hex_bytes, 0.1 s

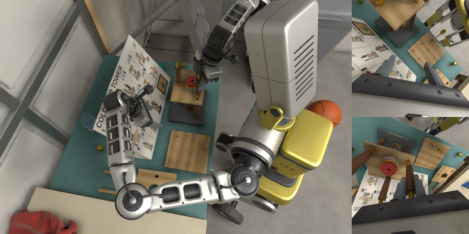R 55 678 481, -25 96 -10, 35 0 -94, 21. L -117 744 382, 42 88 20, 42 0 -91, 76. Base. Camera 971, -4 89 45, 100 5 0

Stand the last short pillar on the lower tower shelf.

808800822800800800FEE8008008008008008004FC800800800
